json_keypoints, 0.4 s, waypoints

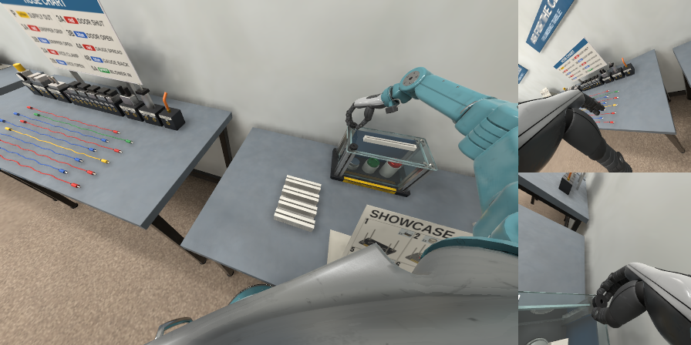R 544 -583 963, 0 0 -100, 97 25 0, 20, tips 15 30 124, 24 65 125, 6 65 125. L 423 377 1212, 0 0 -100, -100 0 0, 96, tips 15 12 123, 21 -106 124, 4 -106 125. Base. Head -20 52. Camera 127 -25 1390, 58 -21 -79, -34 -94 0
{"right": {"points": [543.6, -583.3, 1083.1, 524.2, -588.5, 963.1, 563.1, -578.4, 963.1], "thumb": [14.8, 30.0, 123.9], "index": [24.1, 65.2, 125.0], "middle": [6.2, 65.1, 124.6]}, "left": {"points": [423.7, 377.7, 1332.5, 365.5, 377.4, 1212.6, 481.5, 377.4, 1212.4], "thumb": [15.2, 12.0, 123.1], "index": [21.2, -105.7, 124.2], "middle": [4.1, -106.2, 125.3]}, "base": [0.0, 0.0, 0.000], "head": [-0.347, 0.906]}

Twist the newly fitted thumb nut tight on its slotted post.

{"right": {"points": [543.4, -584.0, 1084.1, 531.0, -579.7, 964.1, 555.6, -587.5, 964.1], "thumb": [16.8, 46.4, 119.0], "index": [22.7, 56.6, 123.1], "middle": [6.2, 57.6, 122.7]}, "left": {"points": [423.3, 377.0, 1332.7, 365.3, 377.0, 1212.7, 481.3, 377.0, 1212.7]}, "base": [0.0, -0.1, 0.000]}
